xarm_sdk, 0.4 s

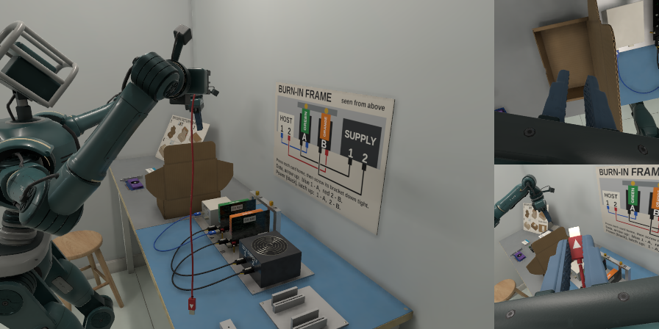R 453 -389 598, 50 85 -15, 86 -51 0, 15. L 599 241 367, 10 -5 -99, -34 -94 1, 19. Base. Camera 284 -1175 669, 33 89 -31, 94 -35 0
right.set_servo_cartesian([453.1, -388.9, 598.0, -178.1, -81.6, 57.5])
right.set_gripper_position(113)
left.set_servo_cartesian([599.0, 240.9, 366.7, 179.6, -6.5, -20.1])
left.set_gripper_position(145)
base.move(0.0, 0.0, 0.0)

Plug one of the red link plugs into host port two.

right.set_servo_cartesian([453.0, -388.8, 598.1, -178.1, -81.6, 57.5])
right.set_gripper_position(0)
base.move(0.2, 0.1, 0.0)
